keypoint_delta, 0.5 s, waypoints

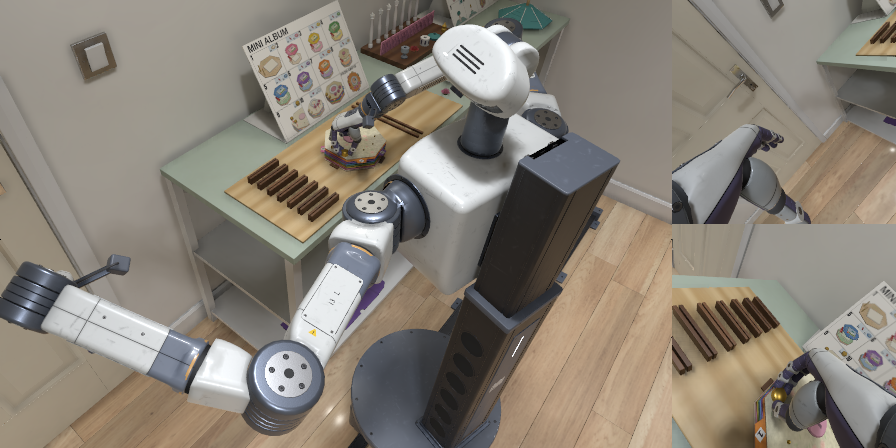R 36 858 1104, 0 100 0, -94 1 34, 13, tips 14 31 124, 24 59 126, 6 59 125, -10 41 57, -22 41 52. L -410 702 448, 0 100 0, 58 0 -81, 96, tips 15 12 123, 21 -106 124, 4 -106 125, -13 -107 122, -28 -104 102. Base. Camera 925, 1 72 69, 100 -1 0

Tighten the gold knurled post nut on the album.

R499499499471500493527500510t504516495i498489496m500492497r499502499l500500500 L500500499499501501499501501 B500500500
